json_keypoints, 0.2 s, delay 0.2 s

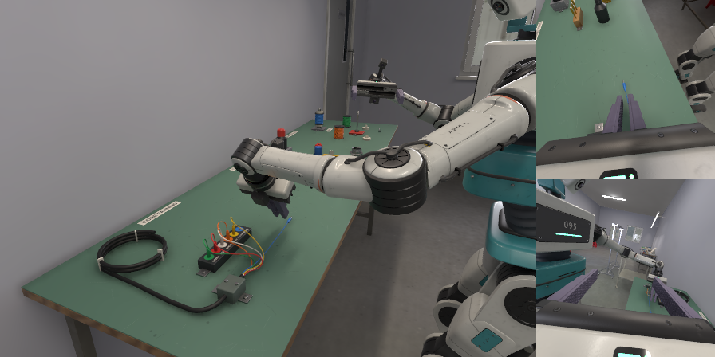R 412 -84 324, -34 94 -7, 94 34 7, 128. L 528 297 60, 9 -61 -78, -99 -11 -3, 13. Base. Camera 97 982 467, 53 -77 -36, -83 -56 -2
{"right": {"points": [452.4, -196.5, 332.1, 342.6, -109.0, 318.7, 481.4, -58.6, 328.9]}, "left": {"points": [517.3, 371.0, 153.8, 512.2, 295.5, 59.2, 544.7, 299.0, 60.3]}, "base": [0.0, 0.0, 0.000]}

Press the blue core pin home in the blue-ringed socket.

{"right": {"points": [452.4, -196.5, 332.1, 342.6, -109.0, 318.7, 481.3, -58.5, 328.9]}, "left": {"points": [515.4, 374.5, 131.5, 511.9, 288.4, 46.4, 544.2, 293.3, 46.4]}, "base": [-0.2, 0.0, 0.000]}
